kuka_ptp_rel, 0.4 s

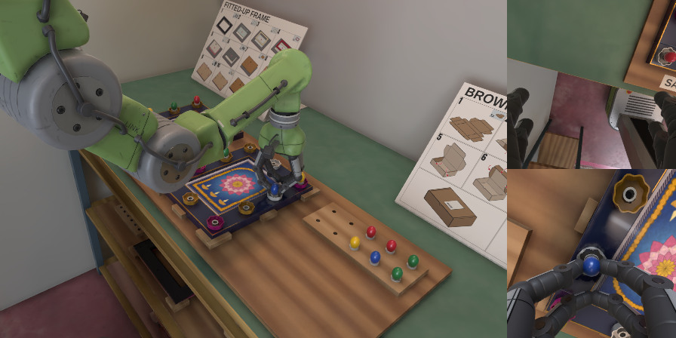R joints -6 9 22 73 133 130 23, 524 -153 59, 0 -1 -100, -43 90 -1, 10, tips 19 -13 144, 18 14 144, -18 5 143, -18 -5 143. L joints 46 -29 79 63 60 -147 114, 334 459 168, 0 0 -100, 17 -99 0, 126, tips 18 74 147, 18 -74 147, -18 -74 147, -18 74 147. Torso joints 799. Base. Camera -29 -626 584, 59 59 -56, 73 -68 5

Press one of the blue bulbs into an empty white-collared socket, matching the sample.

R: PTP_REL {A1 0.01, A2 -0.62, A3 1.50, A4 0.58, A5 -1.52, A6 2.36, A7 -1.50}
R: GRIP(0.0)
R: SET_thumb({thumb_x 0.3, thumb_y -29.0, thumb_z 17.6})
R: SET_index({index_x 0.0, index_y 40.4, index_z 27.2})
R: SET_middle({middle_x 0.0, middle_y 31.9, middle_z 24.4})
R: SET_ring({ring_x 0.0, ring_y -32.2, ring_z 25.1})
L: PTP_REL {A1 0.15, A2 -0.19, A3 0.14, A4 0.12, A5 0.12, A6 -0.09, A7 -0.06}
